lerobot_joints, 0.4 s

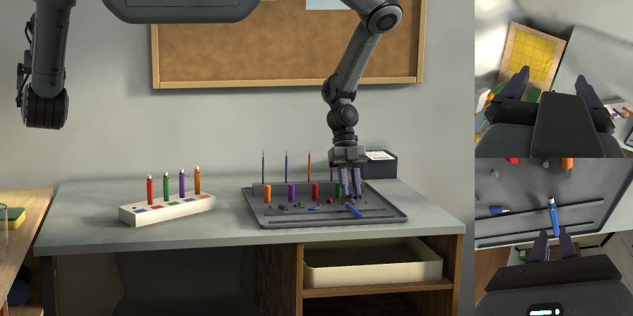R joints 54 55 -109 72 -63 1 -73, 259 -465 68, -43 -2 -90, 4 -100 0, 24. L joints -2 8 9 122 4 -96 -2, 466 368 326, 40 19 -90, 17 -98 -13, 94. Torso joints 696. Base. Camera -1459 81 579, 96 -13 -23, -14 -99 0
{"right_j1.pos": 54.1, "right_j2.pos": 54.6, "right_j3.pos": -108.5, "right_j4.pos": 72.0, "right_j5.pos": -62.8, "right_j6.pos": 1.4, "right_j7.pos": -73.1, "right_grip.pos": 26, "left_j1.pos": -2.0, "left_j2.pos": 8.2, "left_j3.pos": 8.8, "left_j4.pos": 122.2, "left_j5.pos": 3.9, "left_j6.pos": -96.4, "left_j7.pos": -2.1, "left_grip.pos": 100, "t1.pos": 695.5, "forward.pos": 0.0, "left.pos": 0.0, "turn_left.pos": 0.0}

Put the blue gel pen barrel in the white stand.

{"right_j1.pos": 53.7, "right_j2.pos": 50.5, "right_j3.pos": -109.3, "right_j4.pos": 63.9, "right_j5.pos": -66.5, "right_j6.pos": 6.7, "right_j7.pos": -74.7, "right_grip.pos": 26, "left_j1.pos": -2.0, "left_j2.pos": 8.1, "left_j3.pos": 8.9, "left_j4.pos": 122.2, "left_j5.pos": 3.9, "left_j6.pos": -96.4, "left_j7.pos": -2.2, "left_grip.pos": 100, "t1.pos": 695.6, "forward.pos": 0.0, "left.pos": 0.1, "turn_left.pos": 0.0}
